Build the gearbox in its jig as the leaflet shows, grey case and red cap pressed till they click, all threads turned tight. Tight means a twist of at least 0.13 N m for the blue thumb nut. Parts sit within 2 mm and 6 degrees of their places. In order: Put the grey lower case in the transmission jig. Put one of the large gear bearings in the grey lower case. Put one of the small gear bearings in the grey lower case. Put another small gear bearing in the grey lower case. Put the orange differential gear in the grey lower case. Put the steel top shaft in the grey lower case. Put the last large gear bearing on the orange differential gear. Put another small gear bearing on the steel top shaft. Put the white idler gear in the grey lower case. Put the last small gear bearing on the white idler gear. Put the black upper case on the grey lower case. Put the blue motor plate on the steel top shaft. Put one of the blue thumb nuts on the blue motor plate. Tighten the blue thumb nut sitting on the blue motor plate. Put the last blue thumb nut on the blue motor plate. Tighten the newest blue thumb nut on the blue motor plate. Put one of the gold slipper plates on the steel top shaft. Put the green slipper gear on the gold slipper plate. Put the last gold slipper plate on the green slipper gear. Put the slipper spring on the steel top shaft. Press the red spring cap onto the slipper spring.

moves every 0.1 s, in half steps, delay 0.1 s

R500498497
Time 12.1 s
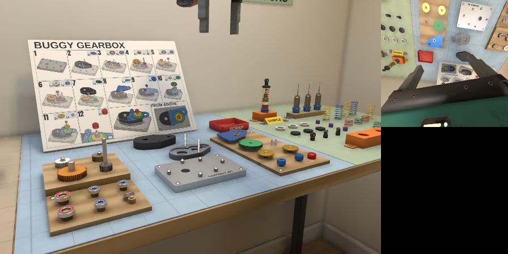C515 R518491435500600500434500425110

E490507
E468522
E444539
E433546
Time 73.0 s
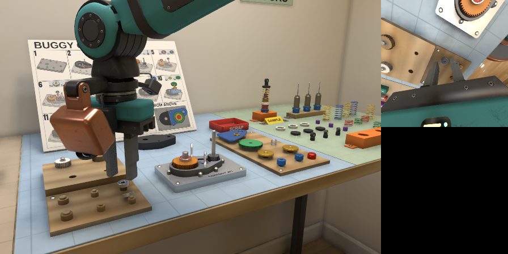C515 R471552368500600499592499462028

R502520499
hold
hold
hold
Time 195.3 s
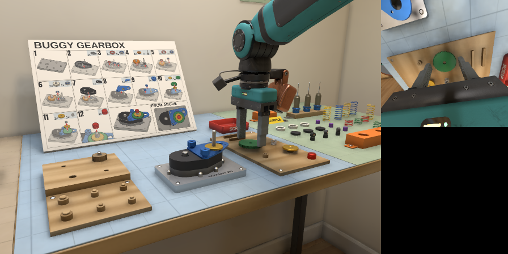C515 R537554422500600500454500589065

hold
hold
R501500498500500500482
hold
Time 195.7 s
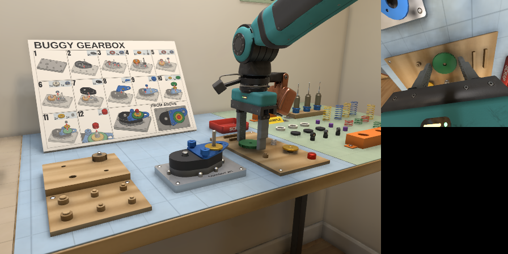C515 R537556422500600500454500589065

hold
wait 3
R499486497
R496470494
R481446475
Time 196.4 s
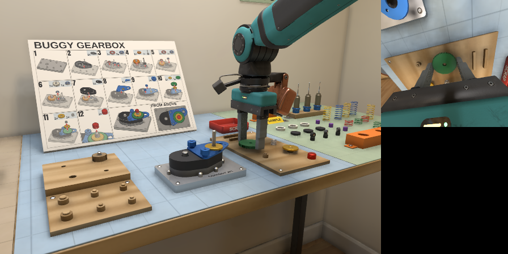C515 R537555422500600500454500589056

R463432454
R442428428
R428434412
R420438401
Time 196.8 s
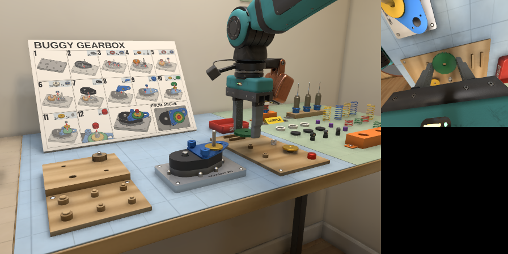C515 R532546416501600500454500589056

R418442397499500502500
R422452402
R432464414
R454488441
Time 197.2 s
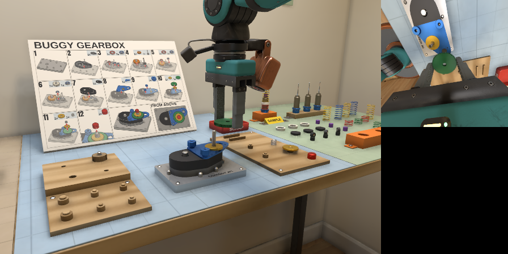C515 R518536400501600501455500589056

R474506467
R489514486
hold
hold
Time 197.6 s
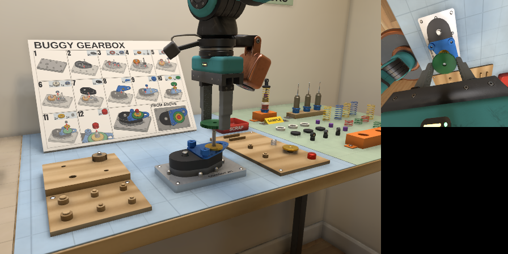C515 R512536392500600500455500589056

hold
hold
R501504498
R501510498
R501518498
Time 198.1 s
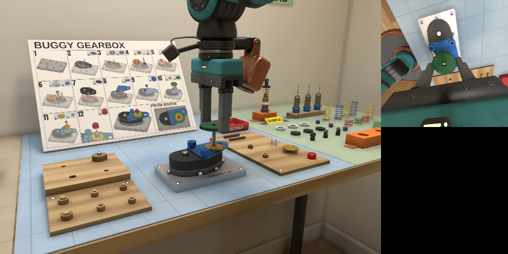C515 R512537392500600500455500589056

R503524499
R503532499
R503538499
R501536498
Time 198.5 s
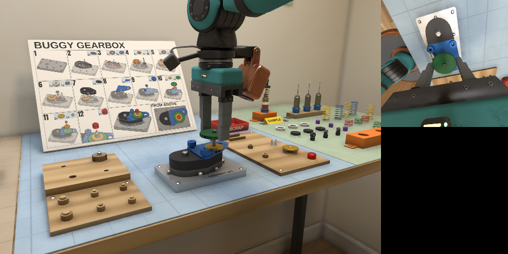C515 R512542392500600500455500589056

R501526498
R501514498
hold
hold
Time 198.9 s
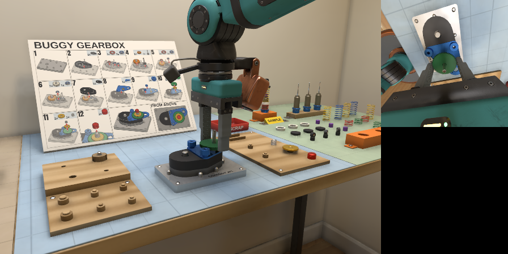C515 R512546392500600500455500589056

R501500498500500500510
R501498498500500500505
hold
hold
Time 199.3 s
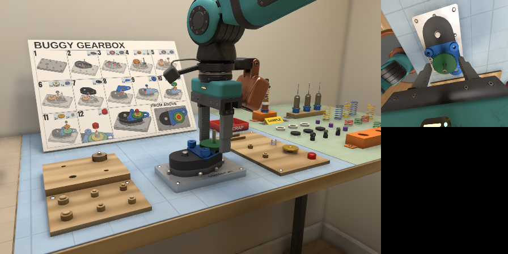C515 R512546392500600500455500589061

R500496500
R500486500
R503472499
R503444499
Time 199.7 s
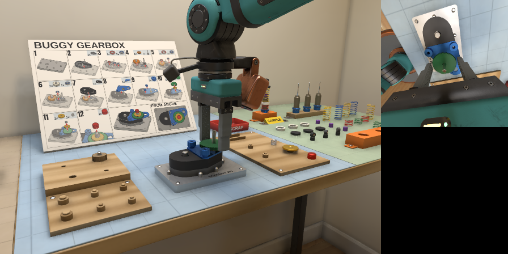C515 R512545392500600500455500589061

R504420500
R519408507
R538414517500500500495
R567452532
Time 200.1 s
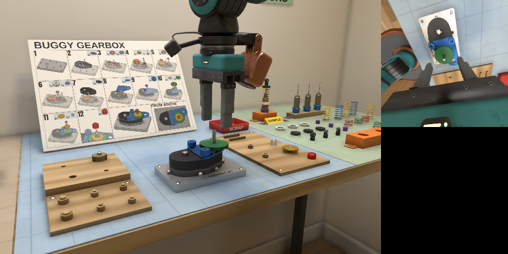C515 R514533393500600500455500589061

R590494544500500500497
R605530549
R610548552500500500497
R610554552
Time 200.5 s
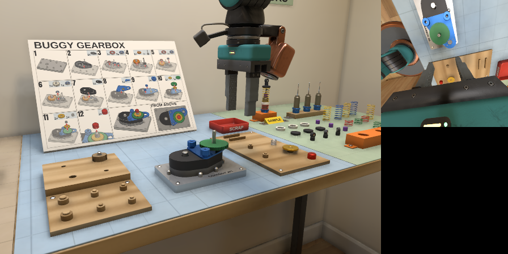C515 R528531400500600499454500589050

R610558552
R610558552
R609558551502500496496
R598556546
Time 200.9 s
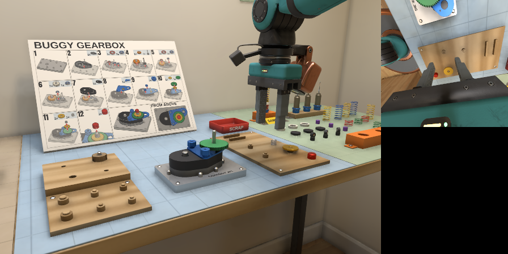C515 R546541409499600499454500589046

R580552536
R553546523
R528536512
R512524504
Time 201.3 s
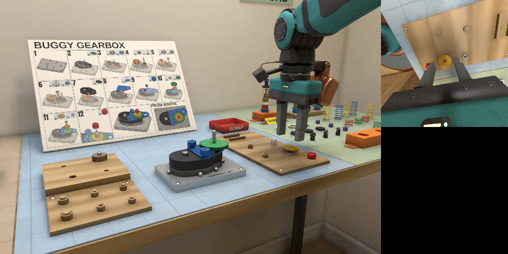C515 R558550415500600500454500589046

hold
R501502498502500501500
hold
hold
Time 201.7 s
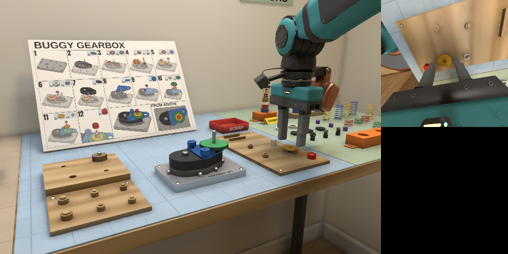C515 R559552415500600500454500589046

hold
R501504498
R503512499
R503518499
R501518498
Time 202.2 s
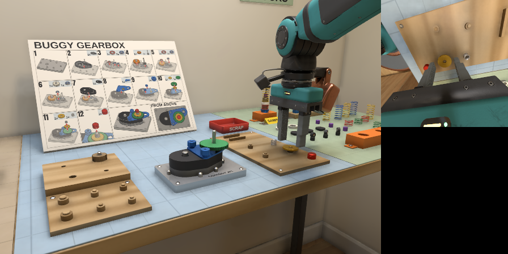C515 R559553415500600500454500589046

R501512498
hold
hold
R500498500500500500481
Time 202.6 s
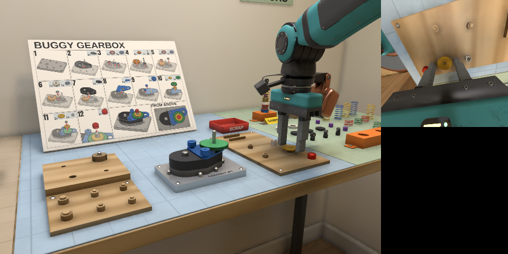C515 R559555415500600500454500589046

hold
hold
R501498498
hold
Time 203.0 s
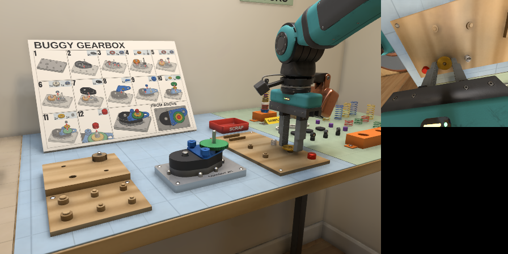C515 R559555415500600500454500589034

R501498498500500500490
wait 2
R501488498
R497474496
R487454491
R469438482
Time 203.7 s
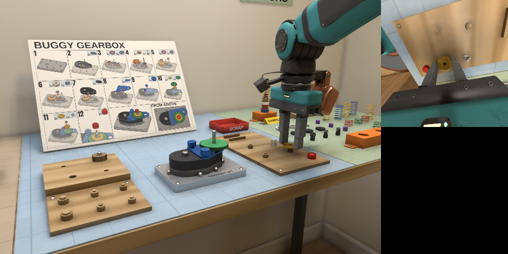C515 R559553415500600500454500589034

R442436468
R416440457
R400452449
R391460445
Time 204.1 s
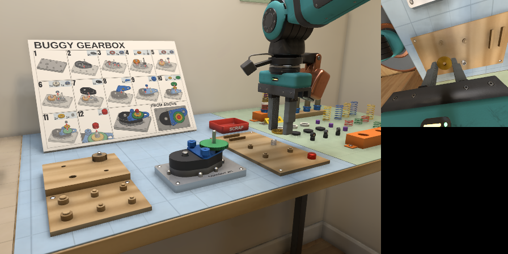C515 R548543410501600500455500589034

R390464444
R390466444
R390466444
R391468445
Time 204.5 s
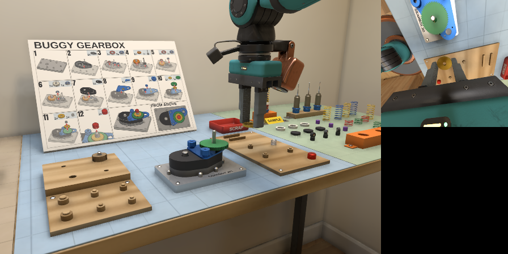C515 R530537401501600501455500589034

R403478448
R418488458
R447502471
R472514484
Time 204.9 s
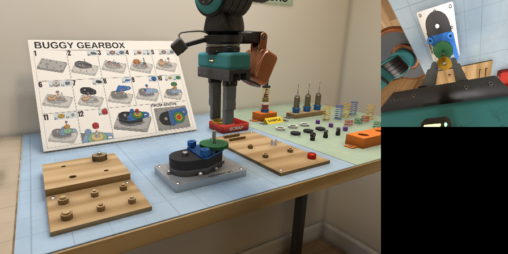C515 R514534393501600500454500589034

R492514494
hold
hold
hold
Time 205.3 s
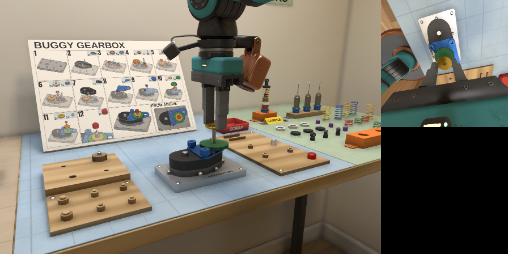C515 R512536392500600500454500589034

R501506498
R501514498
R501528498
R501536498
R501538498
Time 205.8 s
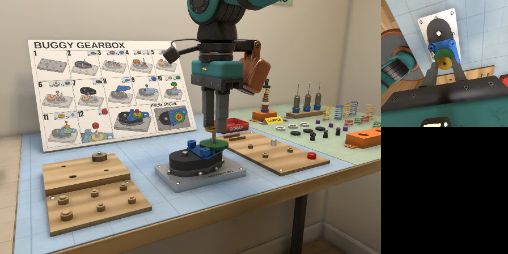C515 R512538392500600500454500589034

R503532499
R503518499
hold
hold
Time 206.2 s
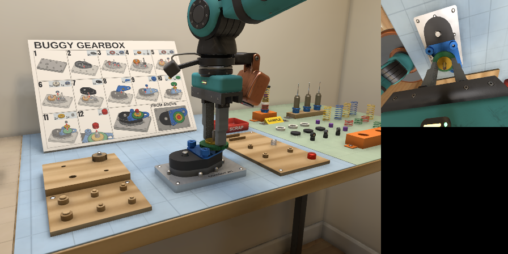C515 R512544392500600500454500589034

hold
R501500498500500500510
R501498498500500500506
hold
hold
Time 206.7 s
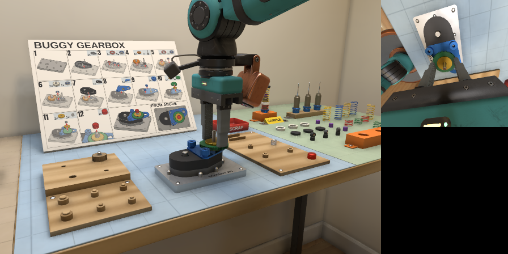C515 R512544392500600500454500589040

R501492498
R501482498
R502458501
R502430501
